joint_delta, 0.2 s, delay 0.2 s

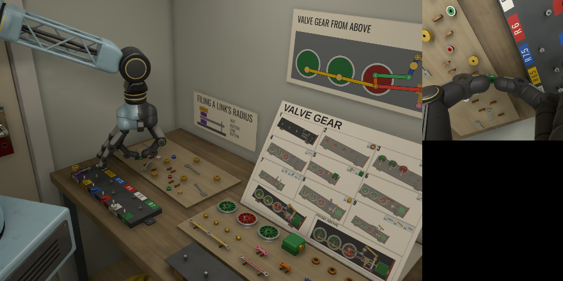R joints -50 72 -70 109 -101 -66 8, 690 22 77, 1 1 -100, -47 88 0, 5, tips 0 -16 158, 30 108 169, 0 12 160, -30 114 166. Torso joints 598. Base. Camera -212 -430 612, 87 23 -44, 26 -97 1

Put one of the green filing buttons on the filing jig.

R458463493665529536381495t500502498i500497502m500496498r500500500 T499 B500500500
